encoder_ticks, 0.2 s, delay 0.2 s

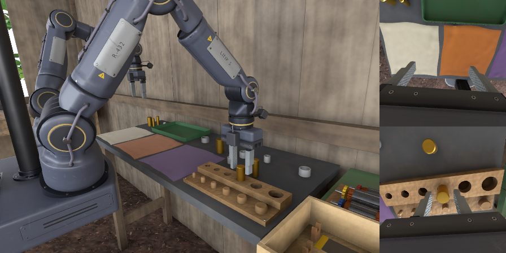R joints 16 31 -5 98 -22 46 -6, 452 -368 70, 0 0 -100, 0 -100 0, 44. L joints 4 20 -3 85 -20 73 -1, 478 321 233, 0 0 -100, 0 -100 0, 110. Torso joints 501. Base. Camera -17 -752 359, 58 77 -26, 79 -62 -6
2230,2397,1986,3165,1794,2575,1984,44,2088,2280,2013,3017,1823,2881,2039,110,501,0,0,2048

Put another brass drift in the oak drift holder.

2199,2436,2000,3041,1812,2670,1990,44,2088,2280,2013,3016,1823,2881,2039,110,501,0,0,2048
